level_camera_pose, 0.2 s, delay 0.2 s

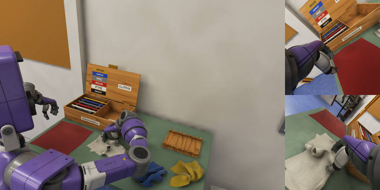R -136 772 890, 0 100 0, -92 0 40, 60, tips 15 9 124, 21 84 126, 4 84 125, -12 85 122. L -483 657 960, 0 100 0, -39 0 -92, 37, tips 15 -21 124, 21 -73 125, 4 -73 125, -13 -74 122. Base. Camera 787, 3 46 89, 100 -6 0
R466693473500600500408500540060t500500500i500500500m500500500r500500500 L379664490500600500461500408037t500500500i500500500m500500500r500500500 B500500500

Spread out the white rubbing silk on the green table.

R466694472501600500408500540052t500505500i500495500m500496500r500495500 L379664490500600500461500408038
